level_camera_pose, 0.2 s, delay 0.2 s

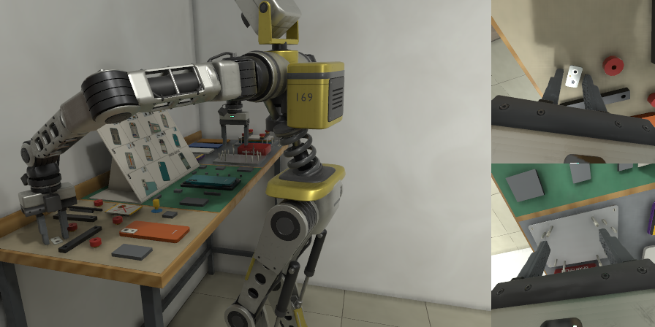R -51 319 1494, 0 100 0, -95 0 30, 80. L -471 397 831, 0 100 0, 76 0 65, 32. Base. Camera 410, -1 27 96, 100 3 0
R487580624500600500405500530080 L382599458500600500576500565032 B500500500

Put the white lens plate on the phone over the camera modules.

L382600458500600500576500565017
